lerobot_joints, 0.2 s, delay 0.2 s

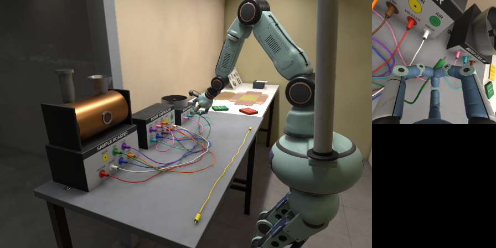R joints 20 27 124 -14 -19 87, 519 -181 126, 63 -17 -76, -7 -98 16, 1, tips 0 -8 133, 6 4 130, -7 7 133. Torso joints 287. Base. Camera 4 1033 534, 40 -85 -34, -91 -42 -1
{"j1.pos": 19.7, "j2.pos": 27.5, "j3.pos": 123.6, "j4.pos": -14.0, "j5.pos": -18.9, "j6.pos": 87.2, "grip.pos": 1, "thumb_x.pos": 0.0, "thumb_y.pos": -8.3, "thumb_z.pos": 132.5, "index_x.pos": 6.3, "index_y.pos": 3.7, "index_z.pos": 129.9, "middle_x.pos": -6.8, "middle_y.pos": 6.8, "middle_z.pos": 133.1, "t1.pos": 287.4, "forward.pos": 0.0, "left.pos": 0.0, "turn_left.pos": 0.0}

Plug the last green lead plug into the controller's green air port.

{"j1.pos": 17.7, "j2.pos": 32.9, "j3.pos": 114.1, "j4.pos": -37.6, "j5.pos": -14.8, "j6.pos": 95.9, "grip.pos": 0, "thumb_x.pos": 0.0, "thumb_y.pos": -3.3, "thumb_z.pos": 129.5, "index_x.pos": 3.3, "index_y.pos": 1.8, "index_z.pos": 127.7, "middle_x.pos": 0.2, "middle_y.pos": -0.2, "middle_z.pos": 127.0, "t1.pos": 287.3, "forward.pos": 0.2, "left.pos": 0.0, "turn_left.pos": 0.0}
